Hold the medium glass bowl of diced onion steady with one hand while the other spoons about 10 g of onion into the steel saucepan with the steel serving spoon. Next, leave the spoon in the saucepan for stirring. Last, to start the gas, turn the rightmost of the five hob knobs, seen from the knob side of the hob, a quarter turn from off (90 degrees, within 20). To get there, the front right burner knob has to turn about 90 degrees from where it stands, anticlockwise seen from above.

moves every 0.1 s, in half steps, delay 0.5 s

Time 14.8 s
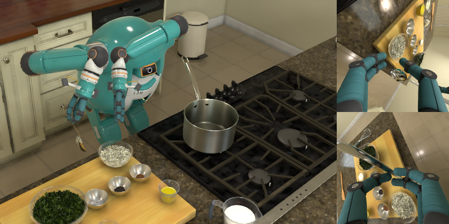C535 R429736576467577445459541582000t500489631i512509631m488504629e386718638 L464757611503569428503428431028t500523646i512478647m488478647e517706705

hold
R506494499501504496500t500510493i500490496m500498499 L500478520
R512486497503508492500 L499456542
R517478497503512490500t500511492i500490496 L505446554503502500500
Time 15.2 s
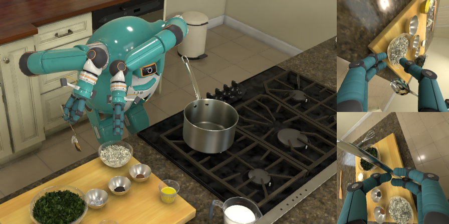C535 R427736575466574443454540579000t500489631i512509630m488503628e384719639 L464765604504568427503427432028t500523646i512478647m488478647e513715701

R518478499504514488500 L511448555507506498500e534444528
R520476497502516487500t500512491m500498499 L519448556510508497500
R521474495503516485500t500510493i500492497m500500499 L526450559511512495500
R522472497503516485500t500507494i500494498m500502501 L536448563515516493500
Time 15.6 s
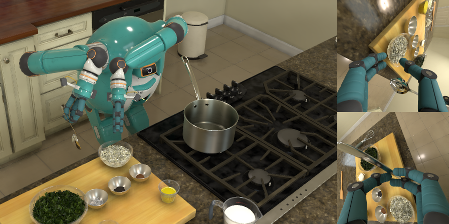C535 R428735575466576444457541580000t500489632i512508630m488500628e385719639 L464761607504568427503427432028t500523646i512478647m488478647e514713702

R524472498503516485500t500506495i500495498m500503501e529470494 L542448565518518493500
R524474498503518485500e528468498 L543448566520518493500
R527478497502518487500e530472497 L545448567520520493500
R530486500501520486500t500508494i500494498m500499500e531478495 L545450567520520493500
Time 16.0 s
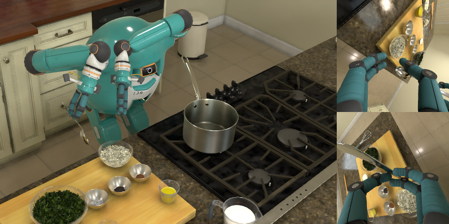C535 R431731575468579448468542585000t500489632i512508630m488500628e390716636 L466751618502571429500429429028t500523646i512478647m488478647e522700708

R536488502499522484500 L546448566520520493500
R539492504498522486500t500509493i500493497 L545450567521520491500
R542496504498522486500 L545448568520520493500
R544498505498522486500t500510493i500492497m500499499 L545448567520520493500
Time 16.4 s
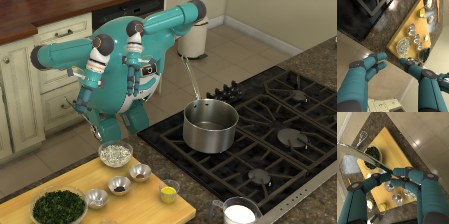C535 R437724574471585456486542590000t500489632i512508630m488502628e396710635 L476739635497579439485440422028t500523646i512478647m488478647e535692715

R544496505498522486500 L544452562520520493500
R544496505498522486500 L527470537514512495500
R543498502498522486500t500511491i500491496m500498499
R543498502498522486500 L498500499
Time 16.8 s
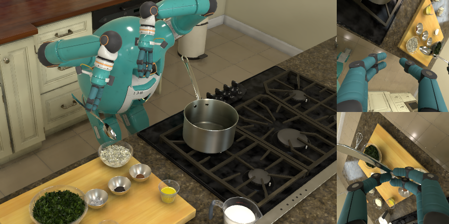C535 R444722575473587459503543590000t500489632i512508630m488502628e403706634 L485729648494586450471451418028t500523646i512478647m488478647e546688723

R542498504496524485500
R544496505496524485500
R544496505498522486500
R544496505498522486500
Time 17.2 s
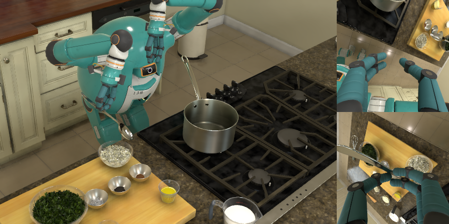C535 R454721576475589462523543587000t500489632i512508630m488501628e411703632 L493719661492592462458462417028t500523646i512478647m488478647e553686729

R544498505498524486500
R542500506498524486500
R542500506495522486500
R545502506495522486500
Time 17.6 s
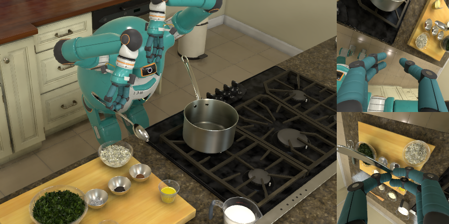C535 R465721577479591465545541579000t500489632i512508630m488500627e418701631 L493719660493592463458463417028t500523646i512478647m488478647e552686729

R547508507495522486500
R548512508492522487500e526494502
R549514511492524487500
R549516511492524487500
